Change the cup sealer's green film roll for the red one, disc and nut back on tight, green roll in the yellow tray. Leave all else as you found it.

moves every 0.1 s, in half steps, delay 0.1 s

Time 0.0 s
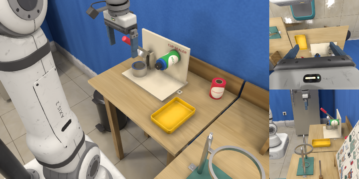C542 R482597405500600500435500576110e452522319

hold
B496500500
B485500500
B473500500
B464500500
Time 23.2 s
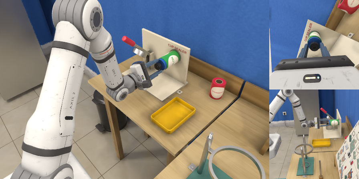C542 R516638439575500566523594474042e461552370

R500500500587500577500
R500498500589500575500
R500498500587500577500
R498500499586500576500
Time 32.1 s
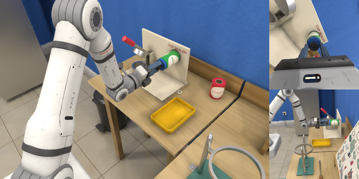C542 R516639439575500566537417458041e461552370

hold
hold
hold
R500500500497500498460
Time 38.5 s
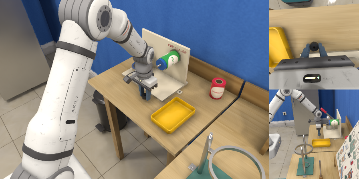C542 R499673422500600500434500575031e468549364

R500516500
R500510500
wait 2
R500502500
R500502500500500500510
hold
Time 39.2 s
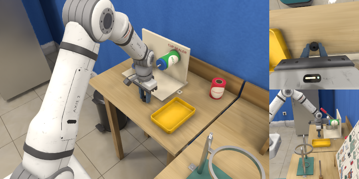C542 R499675422500600500434500575031e469550365

hold
R500498500
R500496500500500500506
R500484500
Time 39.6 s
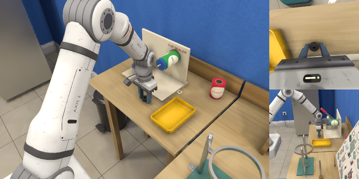C542 R499675422500600500434500575045e469550365

R500470500503500500500
R502456504518500493500
R503450510533500487522
R505452514547502481500
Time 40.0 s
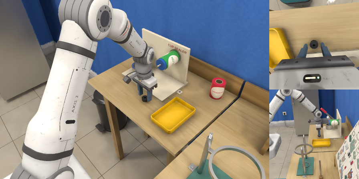C542 R499670423502600504434498575047e467547362

R507458518554502476500
R509460517554504468500
R509458517554504463500
R512456517552504459500
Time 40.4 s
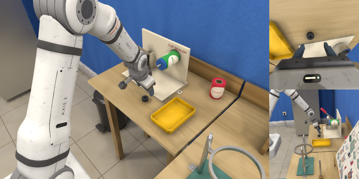C542 R501661426518590538434483573069e462537351

R517456513546506452500
R519454515542508449500
R517454513538508446500
R519454515535508444500
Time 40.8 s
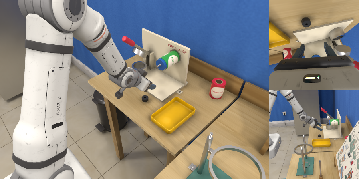C542 R504651429549558565430482569069e457536351

R521456516532510441500
R524458518531514440500
R527464521528516443500
R539474532523512457500
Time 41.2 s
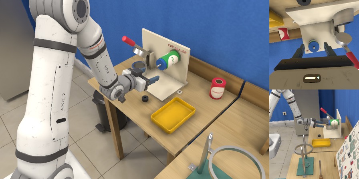C542 R508643432568524569430493571069e457542360

R550484543515508474500
R548492542507504488500
R534498531
R519498517
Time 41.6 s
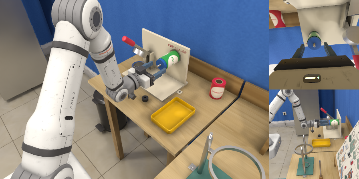C542 R517639439575501566434500575069e461552370

R511500508
hold
hold
hold
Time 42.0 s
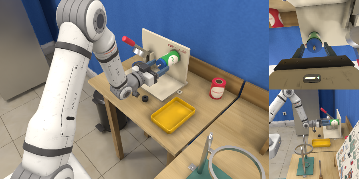C542 R520639442575500566434500575069e463553371

hold
R500500500500500500460
R500500500500500500460
R500500500500500500460
R498498499500500500460
R498498499500500500490
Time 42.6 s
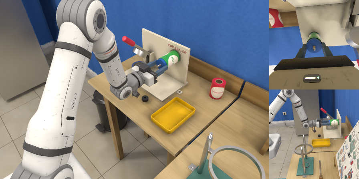C542 R520639442575500566434500575053e463553371

R500500500500500500490
R498500499500500500490
R492500491
R479498481
R466498472
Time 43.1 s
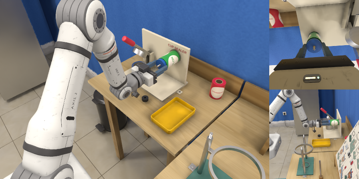C542 R519639441575500566434500575053e462553371

R458500466500500503500
R455506466495494514500
R455512470487488527500
R455520476481486541500
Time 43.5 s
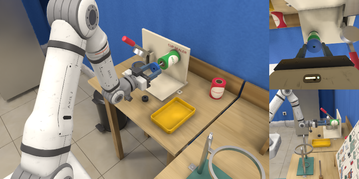C542 R511639435574504567433499574053e458549368

R455526483478484551500
R457532487476484557500
R457532487471486558500
R457536487468488556500
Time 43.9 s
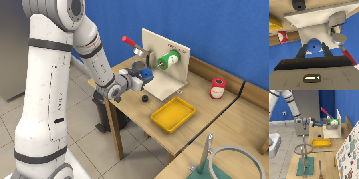C542 R502645431559537571428485568053e455538355

R456538489464490553500
R457540487460492550500
R456540489455492546500
R460542487451494541500
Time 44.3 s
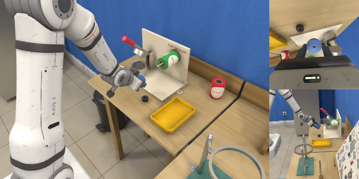C542 R493652428534572561431475568053e454533346

R465544486448494536500
R471544483444496530500
R473542482443498525500
R479548484448500518500
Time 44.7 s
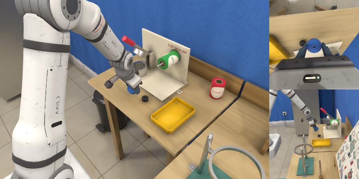C542 R486661425510595531434483573053e456536351

R484552488455500513500
R490550493472498507500
R496542495
R498528496499500502500
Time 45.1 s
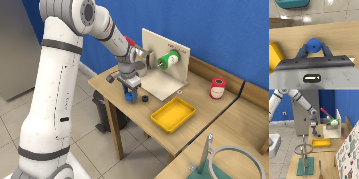C542 R482671423500600500434500575053e459545364

R498516499
R502508501
R500502500
hold
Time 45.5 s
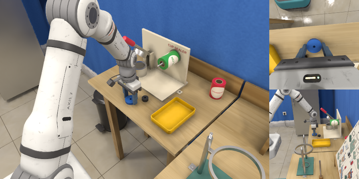C542 R482676423500600500434500575053e460548366

hold
hold
R500500500500500500510
hold
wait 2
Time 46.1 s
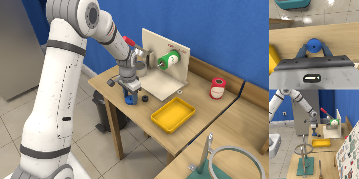C542 R482676423500600500434500575057e460548366

R500498500500500500507
R500486500
R502472501
R508446503501500498500
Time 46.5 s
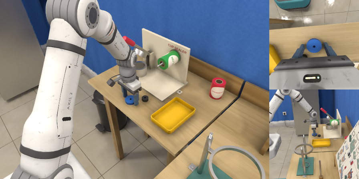C542 R482675423500600500434500575070e460547365

R517422508502500497508
R532404517505500494500
R549398525507500490500
R563400536510500490500
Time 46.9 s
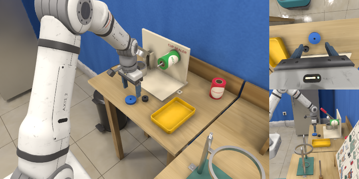C542 R487657425503600503434500575078e458540357

R571404539511500488500
R578412542510500487500
R583418546510500487500
R591430549510500487500
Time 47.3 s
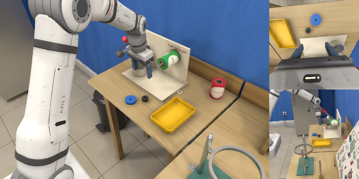C542 R502638434511599510434500575078e461539354

R596446553510500487500
R591480552508500489500
R581516549508500493500
R556546535
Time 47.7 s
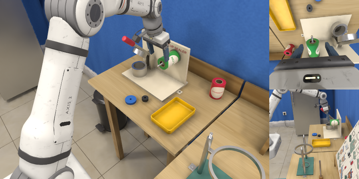C542 R521630444518597516434500575078e468546359

R530556520
R513552510
R508538506
R505524504
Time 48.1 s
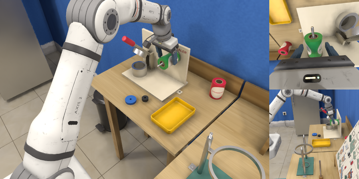C542 R527639448519597517434500575078e472550364

R500510503
hold
hold
hold
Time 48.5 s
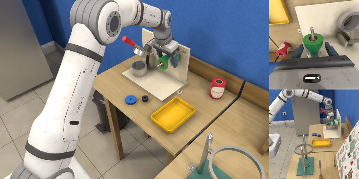C542 R528642449519597517434500575078e473552365

hold
hold
R500498497
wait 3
R500500500500500500475
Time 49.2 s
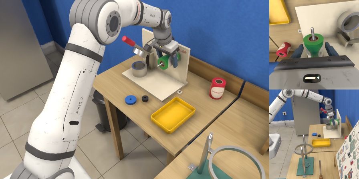C542 R528642449519597517434500575078e473552365

hold
hold
hold
hold
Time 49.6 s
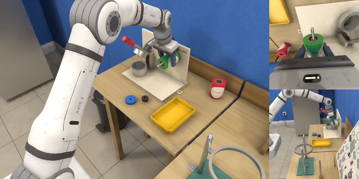C542 R528642449519597517434500575058e473552365

hold
R497500498500500500494
R490498493
R481498483
R464496468
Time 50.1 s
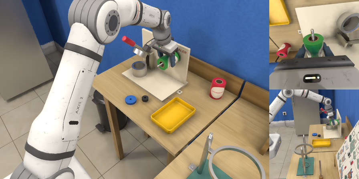C542 R526642447519597517434500575058e471550363

R448496456
R437496447
R431498442
R431498439
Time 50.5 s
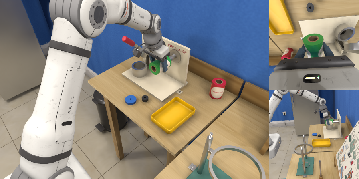C542 R516642439519597517434500575058e466543358

R434498435
R458500420
R488506403
R529514396
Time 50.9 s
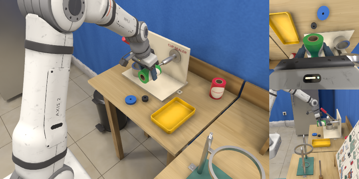C542 R505643421519597518434499575058e458533344

R561522401
R581532411
R585542422
R573554437
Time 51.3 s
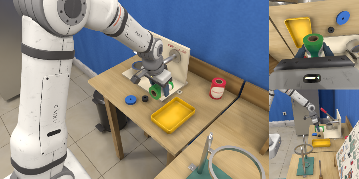C542 R519649402519597518434499575058e464532337

R558564454
R532556474
R513542490
R501524498
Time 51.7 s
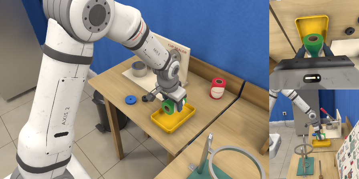C542 R527661395519597517434499575058e472536340

R500512500
R500504500
hold
hold
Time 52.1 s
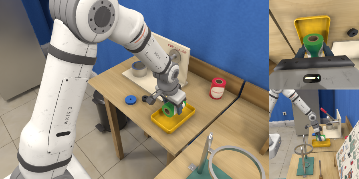C542 R527663395519597517434500575058e473537341

R498512499
R498526499
R498538499
R500538500
R500528500
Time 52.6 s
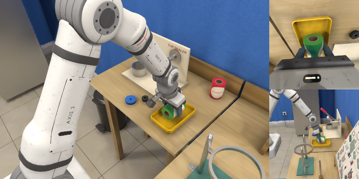C542 R527669395519597517434500575058e476540344

R500516500
hold
R498502499
hold
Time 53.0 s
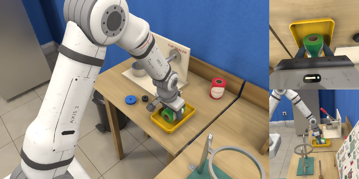C542 R527671395519597517434500575058e477541345

hold
R500500500
hold
hold
hold
R500500500500500500510
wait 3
R498494499500500500507
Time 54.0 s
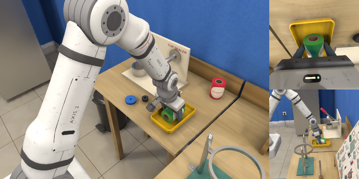C542 R527672395519597517434500575068e477541345

R495482496
R495460494
R499430494
R516410502500500500512
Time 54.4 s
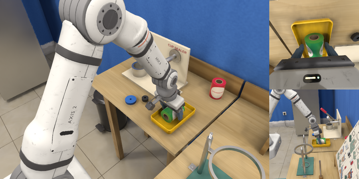C542 R527668395519597517434500575075e475539343

R547402521
R576412538
R595428550500502500500
R603444556
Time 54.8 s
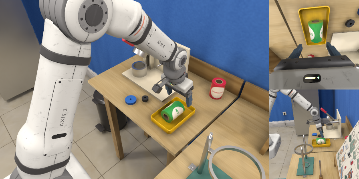C542 R535649398519597517434499575087e472535338

R609458561
R613472563
R614490565
R608508563500502497500
